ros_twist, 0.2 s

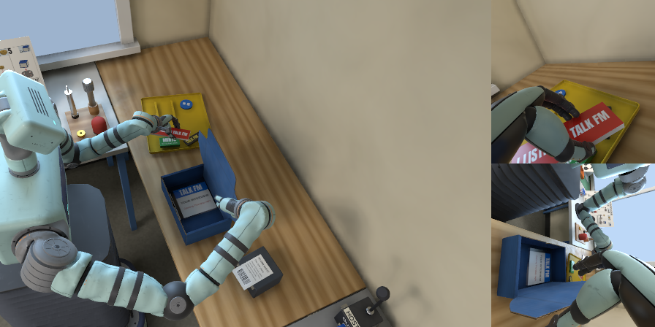R 543 -117 275, 34 33 -88, -70 72 0, 81, tips 13 -10 103, 18 89 104, 3 90 105. L 467 361 105, 44 -13 -89, -42 -90 -8, 41, tips 13 -13 105, 18 -64 105, 3 -69 105. Base. Camera 258 -706 1376, 27 54 -80, 95 -30 12

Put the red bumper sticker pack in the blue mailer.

right_twist: {linear: {x: 0.000, y: 0.000, z: 0.000}, angular: {x: 0.00, y: 0.00, z: 0.00}}
right_gripper: {position: 0.081}
right_thumb: {thumb_x: 0.000, thumb_y: 0.000, thumb_z: 0.000}
right_index: {index_x: 0.000, index_y: 0.000, index_z: 0.000}
right_middle: {middle_x: 0.000, middle_y: 0.000, middle_z: 0.000}
left_twist: {linear: {x: -0.040, y: -0.199, z: 0.045}, angular: {x: -0.02, y: -0.01, z: -0.68}}
left_gripper: {position: 0.026}
left_thumb: {thumb_x: 0.005, thumb_y: -0.001, thumb_z: -0.004}
left_index: {index_x: 0.000, index_y: 0.000, index_z: 0.000}
left_middle: {middle_x: 0.000, middle_y: 0.000, middle_z: 0.000}
cmd_vel: {linear: {x: 0.000, y: 0.000}, angular: {z: 0.00}}
